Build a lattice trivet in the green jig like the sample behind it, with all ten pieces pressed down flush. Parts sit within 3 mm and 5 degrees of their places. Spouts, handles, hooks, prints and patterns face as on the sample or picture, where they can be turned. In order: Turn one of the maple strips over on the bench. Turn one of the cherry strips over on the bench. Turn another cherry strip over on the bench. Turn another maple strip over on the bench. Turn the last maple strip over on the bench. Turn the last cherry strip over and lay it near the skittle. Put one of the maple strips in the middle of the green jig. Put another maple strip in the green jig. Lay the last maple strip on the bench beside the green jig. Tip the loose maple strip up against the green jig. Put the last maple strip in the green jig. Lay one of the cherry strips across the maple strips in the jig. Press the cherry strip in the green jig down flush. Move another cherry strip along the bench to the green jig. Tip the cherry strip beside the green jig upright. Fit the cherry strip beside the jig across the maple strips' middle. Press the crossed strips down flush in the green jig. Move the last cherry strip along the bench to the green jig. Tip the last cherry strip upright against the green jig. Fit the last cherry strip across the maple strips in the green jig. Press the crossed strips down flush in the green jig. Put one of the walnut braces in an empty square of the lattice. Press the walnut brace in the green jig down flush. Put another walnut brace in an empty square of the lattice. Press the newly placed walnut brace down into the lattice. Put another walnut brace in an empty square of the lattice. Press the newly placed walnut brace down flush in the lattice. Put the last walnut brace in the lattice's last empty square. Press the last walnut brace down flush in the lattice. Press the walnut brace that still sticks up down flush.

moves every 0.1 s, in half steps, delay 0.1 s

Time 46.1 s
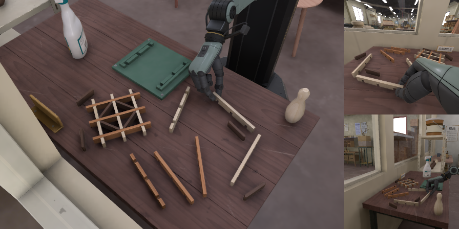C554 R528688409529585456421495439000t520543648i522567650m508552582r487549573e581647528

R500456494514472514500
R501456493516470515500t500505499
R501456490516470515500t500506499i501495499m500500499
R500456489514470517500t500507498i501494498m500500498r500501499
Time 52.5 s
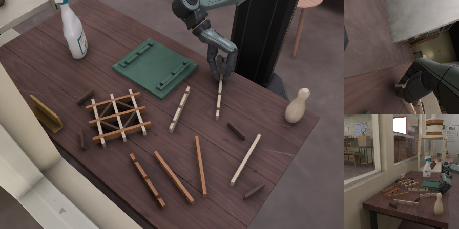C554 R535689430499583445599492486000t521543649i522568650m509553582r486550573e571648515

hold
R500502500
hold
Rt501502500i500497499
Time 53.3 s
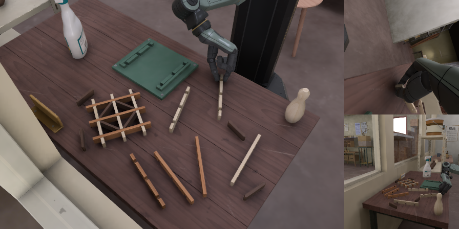C554 R535690430499583445599492486000t519543649i521569651m509553582r486550573e572648515

hold
R500498500t501496500i500503500
R500488500t500493500i499506499m500500502r500500502
R500474497m500499504r500499504
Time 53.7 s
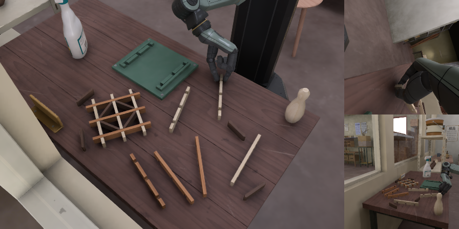C554 R535689430499584445599492486002t520541648i522571651m509553582r486550573e572648515

R503454491t500498500m499500506r500499505
R508440480500502500500m499499504r500499504
R516444452500508500500m500500503r500500503
R526460425500514500500
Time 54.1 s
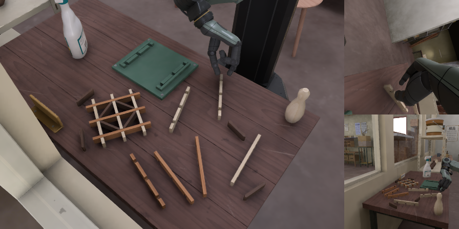C554 R536679427497584445598492484008t520537648i521576650m508552588r486548578e570648514

R533476412500518500500m500501502
R533488406497520500500
R534496405496520499500
R536500406497520500500
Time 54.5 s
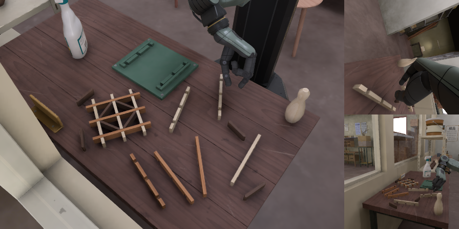C554 R543674407490584446595493470008t520537648i521576650m508553590r486549579e568648510

R534500405497520500500
R534502405497520500500
R534506405497520500500
R533510409497520500500
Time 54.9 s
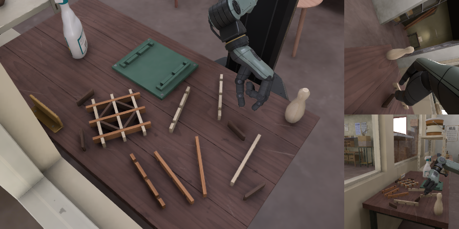C554 R550674386481584448590493456008t520537648i521576650m508553590r486549579e567647502

R530516418496516501500
R525522432496510501500
R514526460
R503526489
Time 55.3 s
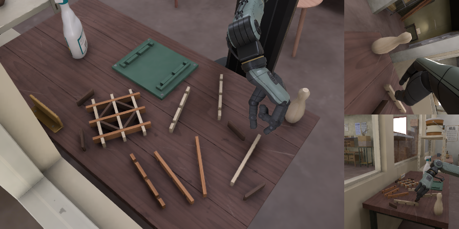C554 R556678369476583450585493447008t520537648i521576650m508553590r486549579e567645492

R499516501
hold
hold
hold
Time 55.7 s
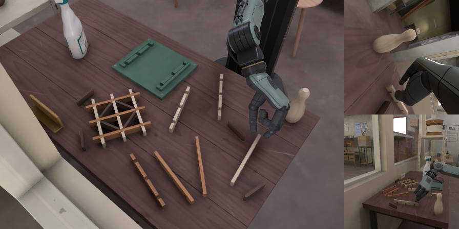C554 R556681369476583449585492447008t520537648i521576650m508553590r486549579e567644492

R500508500
R500518500
R500530500
R500536500
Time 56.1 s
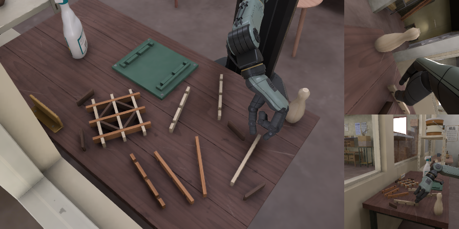C554 R556683369476583449585492448008t520537648i521576650m508553590r486549579e567645492

R500532500
R500520500
R501508501
hold
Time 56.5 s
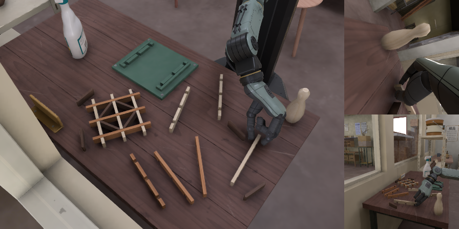C554 R556689369476583449585493447008t520537648i521576650m508553590r486549579e567645493

R500500500
hold
Rt500501500
R500502500t500504500i501497500
hold
R500502500t500504500i500497500
Rt500504500i500497500
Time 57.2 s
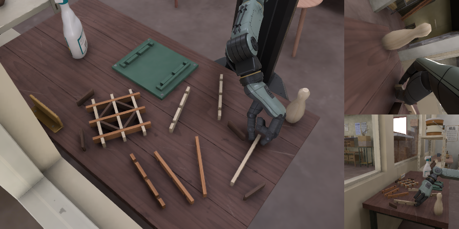C554 R556690369476582449585493447004t519540648i522574650m508553590r486549579e567645493

Rt500504500i500497500
Rt500504500i500497500
Rt500504500i500497500
Rt500504500i500496500
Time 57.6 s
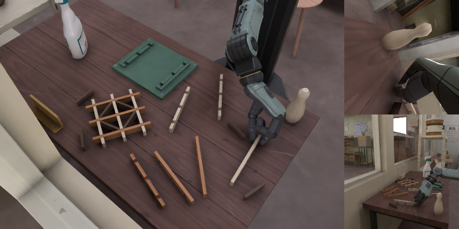C554 R556690369476583449585493447000t519544649i521571650m508553590r486549579e567645493

Rt501502499i500498499m500500499
Rt502505498i501495498m500500497r500500498
Rt501508497i501493497m500499496r500500496
Rt501506498i501495498m500500496
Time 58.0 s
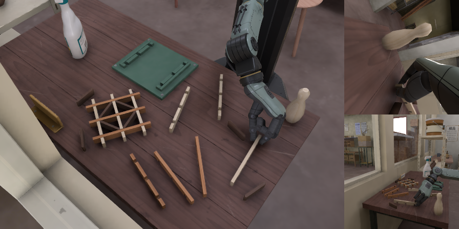C554 R556690369476583449585493447000t519545648i522569650m508553588r486549578e567645493

R500498500501502499500m500500496r500500497
R500492500503506497500t501504499i500497499m500500496r500500497
R500484497506510497500m500500496r500500497
R500474497510516493500m500500496r500501497
